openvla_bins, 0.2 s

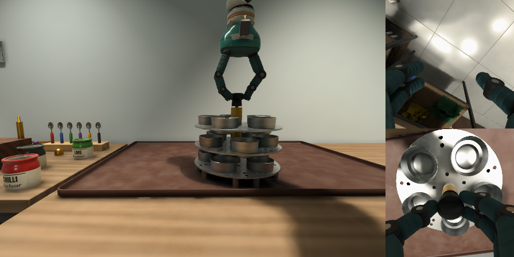R 105 -82 409, -2 99 10, -100 -3 9, 25, tips 0 -22 145, 12 20 146, -12 21 147. L -509 -6 -98, 0 99 12, -85 7 -53, 66, tips 0 42 145, 12 -41 147, -12 -40 147. Base. Head -46 7. Camera 159, 0 -99 -12

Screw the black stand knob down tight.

128 128 128 128 128 128 61 128 116 132 128 138 130 128 140 131 128 128 128 128 128 128 135 128 128 128 128 128 128 128 128 128 128 128 128 128 128
